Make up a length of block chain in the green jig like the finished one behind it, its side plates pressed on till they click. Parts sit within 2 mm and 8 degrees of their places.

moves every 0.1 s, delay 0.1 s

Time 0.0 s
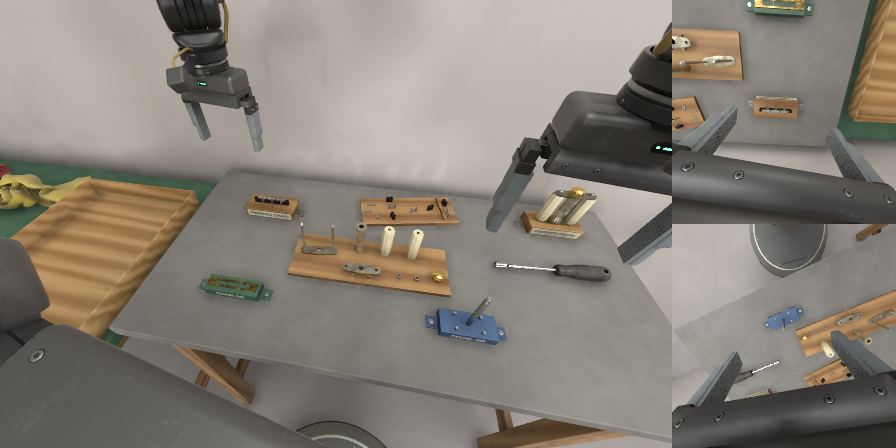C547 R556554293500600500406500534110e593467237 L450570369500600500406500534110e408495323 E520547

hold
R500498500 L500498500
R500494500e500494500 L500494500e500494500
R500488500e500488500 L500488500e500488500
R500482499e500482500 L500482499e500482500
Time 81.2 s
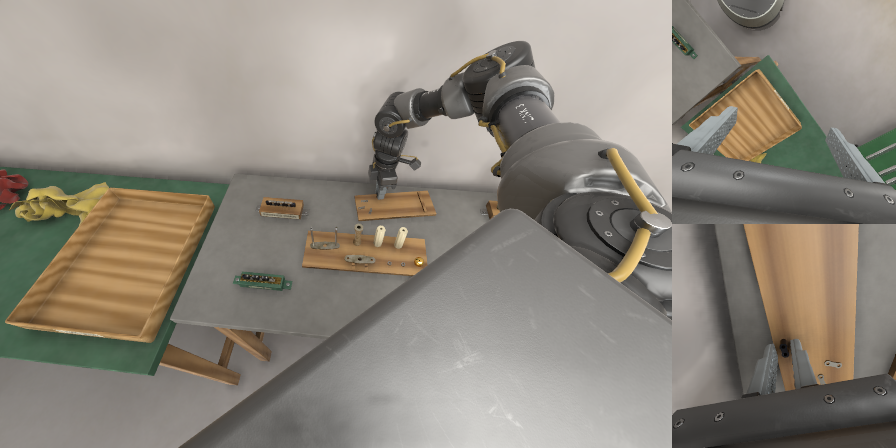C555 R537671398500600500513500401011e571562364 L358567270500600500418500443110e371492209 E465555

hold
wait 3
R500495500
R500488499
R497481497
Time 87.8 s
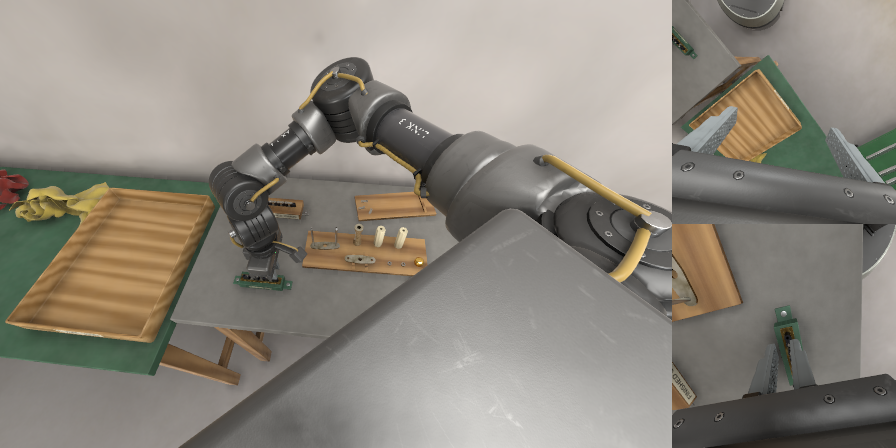C555 R463658324500600500490500400016e508562356 L358567270500600500418500443110e371492210 E465555

R529466532e538468518
R533469536500498500500
R535475538500497499500
R537484541500497499500
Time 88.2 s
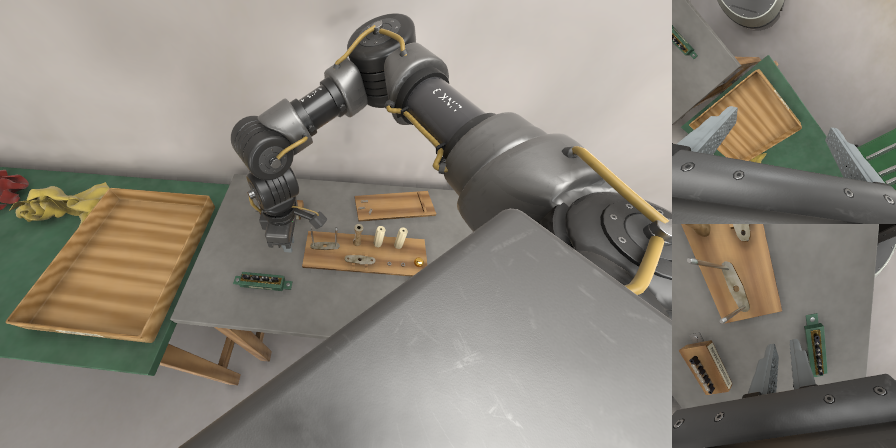C555 R474645337499600501494500400016e523550363 L358568270500600500418500443110e371492209 E465555

R538492543500498500500
R539499543500498500500
R540503544500497500500e545496503
R539509543
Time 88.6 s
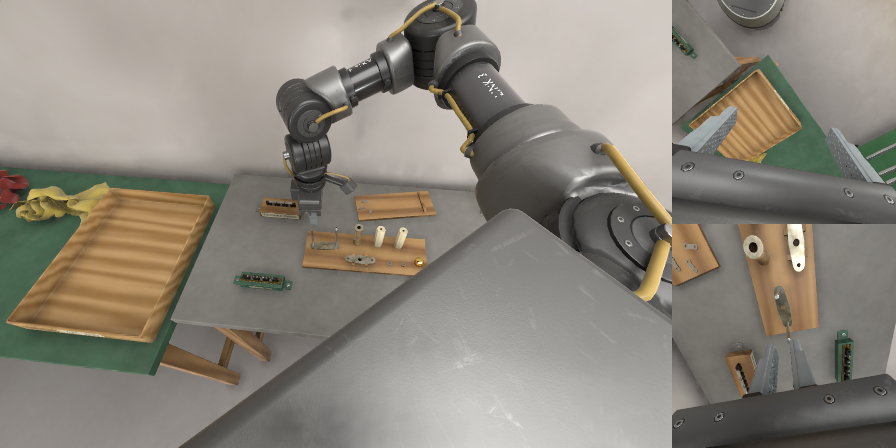C555 R490640354499600500497500400016e544547367 L358568270500600500418500443110e371492210 E465555

R537515542500498500500
R536522539500497499500
R535526539
R534528538501498500500
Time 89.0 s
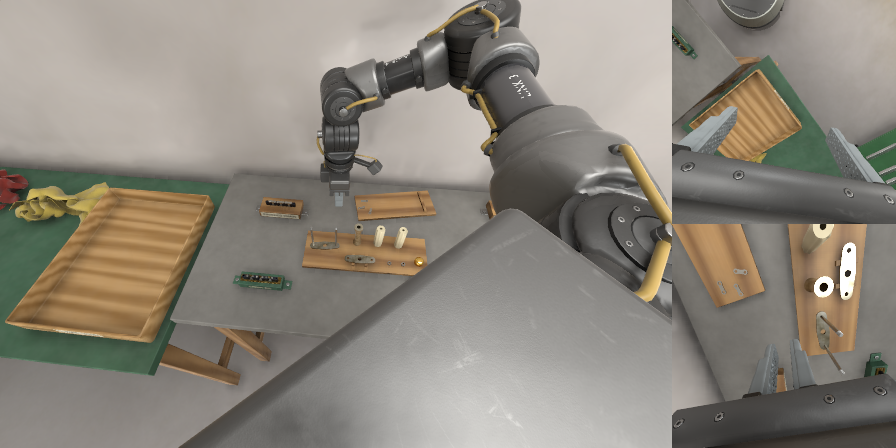C555 R505646371500600500501500400016e559548367 L358567270500600500418500443110e371492210 E465555

R533528537501498500500e515511498
R530527533501497500500e509511499
R525524528500497500500
R519522520500498500500
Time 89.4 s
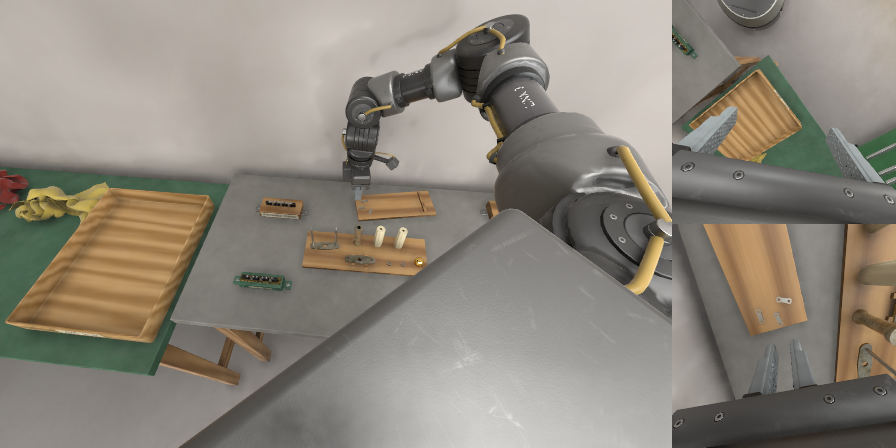C555 R518657386500600500505500400016e565554366 L358567270500600500418500443110e371492209 E465555

R513518514501498500500
R507514508
R503509504
R500505500
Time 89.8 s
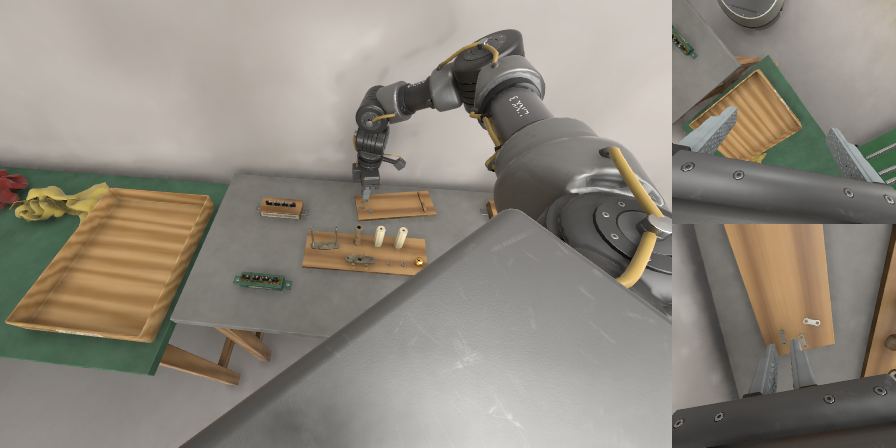C555 R524665392500600500508500400016e566558366 L358567270500600500418500443110e371492209 E465555

hold
hold
hold
R499504500
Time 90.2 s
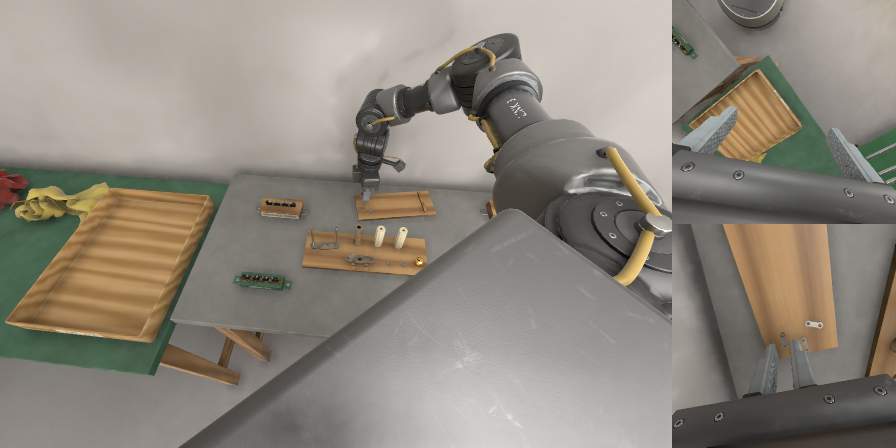C555 R524666392500600500508500400016e566559366 L358567270500600500418500443110e371492210 E465555

R499509500
R499510500
R500507500
R500506500
